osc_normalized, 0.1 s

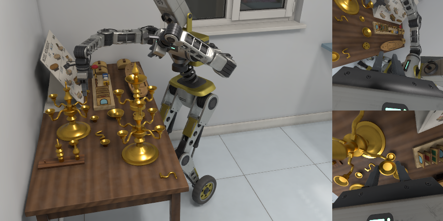R 589 -128 965, 4 1 -100, -64 -77 -3, 45. L 407 186 1213, -12 -79 -61, -66 -39 64, 24. Base. Camera 1362 1297 1743, -59 -63 -50, -73 69 -1

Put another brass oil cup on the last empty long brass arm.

[0.002, 0.001, -0.005, 0.000, 0.000, 0.000, 0.37, 0.000, 0.000, 0.000, 0.000, 0.000, 0.000, 0.56, 0.000, 0.000, 0.000]
